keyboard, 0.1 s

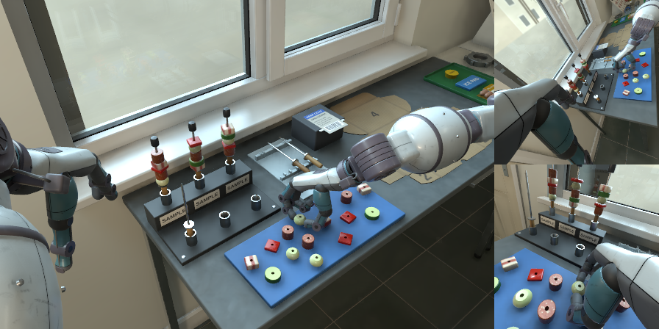R 104 757 720, -24 94 -25, -73 0 69, 12, tips 24 34 134, 26 79 136, 8 54 93. L -256 459 445, 0 100 0, -15 0 -99, 119, tips 22 14 152, 30 -130 154, 6 -130 154. Base. Camera 1576, -2 62 78, 100 3 0

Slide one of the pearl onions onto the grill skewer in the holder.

R> a5 r11 q1 x2 index -1 1 -1 middle 0 0 -2
